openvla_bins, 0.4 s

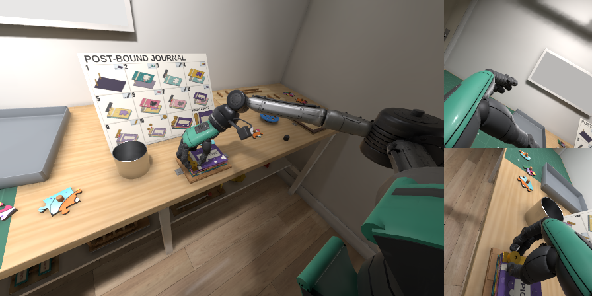R -85 45 526, -18 76 62, -94 5 -33, 17, tips 15 30 125, 24 62 126, 6 63 126, -10 40 66, -21 39 60. L -487 137 -32, 14 -51 85, 82 54 19, 96, tips 15 12 123, 21 -106 124, 4 -106 125, -13 -107 122, -28 -104 102. Base. Head -37 29. Camera 440, 15 -75 -64

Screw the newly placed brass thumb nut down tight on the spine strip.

128 128 128 128 128 128 0 130 147 120 127 120 124 127 120 124 128 128 125 129 128 125 128 128 128 128 128 128 255 128 128 128 128 128 128 128 128 128 128 128 128 128 128 128 128 128 128 128 128
